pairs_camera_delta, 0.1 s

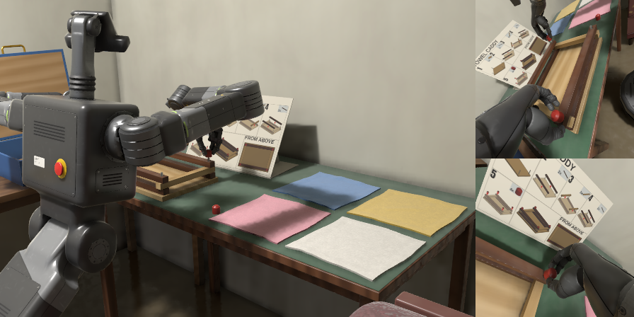R -100 -26 1736, 3 96 28, 76 -21 61, 14, tips 16 32 124, 25 62 125, 6 60 125, -10 43 56, -22 41 51. L -472 -16 1819, 3 96 29, -100 5 -7, 38, tips 15 -20 124, 25 -74 125, 6 -73 125, -10 -41 62, -22 -39 57. Base. Camera 1349, -3 -96 -29

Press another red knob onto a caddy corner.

R: position x=+0 y=+0 z=+0 grip=-14 thumb thumb_x=+4 thumb_y=+27 thumb_z=-11 index index_x=-3 index_y=-16 index_z=-7 middle middle_x=+0 middle_y=-10 middle_z=-4 ring ring_x=+0 ring_y=+0 ring_z=+0 little little_x=+0 little_y=+0 little_z=+0 | L: position x=+0 y=-5 z=-1 grip=-1 thumb thumb_x=+0 thumb_y=+1 thumb_z=+0 index index_x=+0 index_y=+1 index_z=+0 middle middle_x=+0 middle_y=-1 middle_z=+0 ring ring_x=+0 ring_y=+0 ring_z=+2 little little_x=+0 little_y=+0 little_z=+1 | base forward=+0 left=+0 turn_left=+0.0
